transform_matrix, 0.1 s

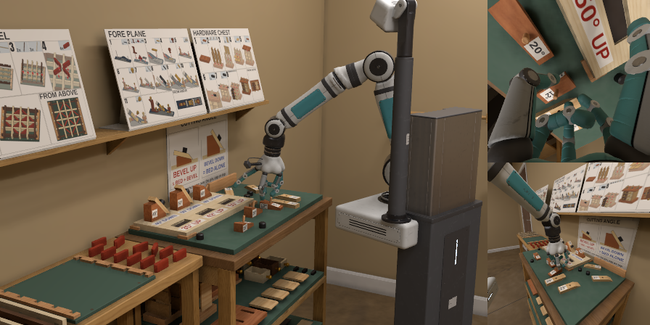R 456 253 889, 16 3 -99, 44 -90 4, 41, tips 0 -36 147, 110 -35 131, 15 20 146, -14 20 146, 20 6 93. Base. Camera -1106 1687 1473, 74 -63 -22, -65 -76 0
matrix: 0.886 0.436 0.157 0.456 0.437 -0.899 0.030 0.253 0.154 0.042 -0.987 0.889; gripper: 0.041; thumb: 0.000 -0.036 0.147; index: 0.110 -0.035 0.131; middle: 0.015 0.020 0.146; ring: -0.014 0.020 0.146; little: 0.020 0.006 0.093
base: 0.000 0.000 0.000

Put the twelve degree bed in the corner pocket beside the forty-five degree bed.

matrix: 0.891 0.428 0.151 0.456 0.430 -0.903 0.022 0.253 0.146 0.046 -0.988 0.870; index: 0.111 -0.036 0.129; middle: 0.014 0.020 0.146
